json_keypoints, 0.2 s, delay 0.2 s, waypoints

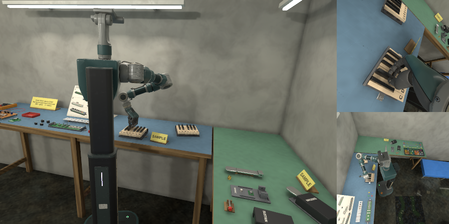R 315 -132 71, 8 22 -97, -33 -91 -23, 6, tips 14 35 124, 24 56 126, 6 57 125, -10 43 56, -22 41 51. Base. Camera -1089 -217 590, 95 -13 -28, -12 -99 5
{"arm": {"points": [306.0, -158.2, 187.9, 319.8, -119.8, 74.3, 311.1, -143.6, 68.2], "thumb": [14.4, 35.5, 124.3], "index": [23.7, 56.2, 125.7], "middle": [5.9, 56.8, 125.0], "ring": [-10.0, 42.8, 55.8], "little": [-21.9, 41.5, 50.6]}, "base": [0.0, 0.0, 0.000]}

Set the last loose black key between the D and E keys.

{"arm": {"points": [304.9, -159.3, 182.8, 317.2, -126.5, 67.6, 310.1, -144.7, 63.4], "thumb": [16.9, 49.7, 119.7], "index": [22.1, 48.3, 122.7], "middle": [5.8, 52.8, 123.5], "ring": [-10.2, 43.1, 55.7], "little": [-21.5, 41.5, 50.6]}, "base": [0.2, -0.1, 0.000]}
